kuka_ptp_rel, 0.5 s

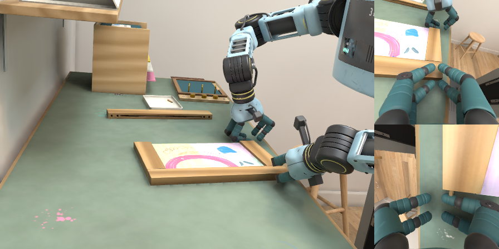R joints 64 52 -94 123 -99 90 -116, 271 -180 -2, -35 -9 -93, 93 12 -36, 15, tips 19 -16 109, 19 15 109, -19 16 109, -19 -16 109. L joints 9 72 -55 133 -85 30 -140, 265 66 29, 2 -83 -55, -97 -14 18, 4, tips 19 10 131, 19 -10 131, -19 -10 130, -19 10 131. Torso joints 673. Base. Camera 641 898 396, -16 -94 -31, -99 13 10

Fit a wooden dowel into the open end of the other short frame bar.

R: PTP_REL {A1 1.62, A2 6.51, A3 1.79, A4 1.89, A5 1.94, A6 0.93, A7 2.02}
R: GRIP(17.7)
R: SET_index({index_x 0.0, index_y 0.9, index_z 0.2})
L: PTP_REL {A1 -0.67, A2 2.17, A3 0.99, A4 0.64, A5 3.27, A6 -0.34, A7 -2.60}
L: GRIP(3.6)
L: SET_middle({middle_x 0.0, middle_y -0.9, middle_z 1.3})
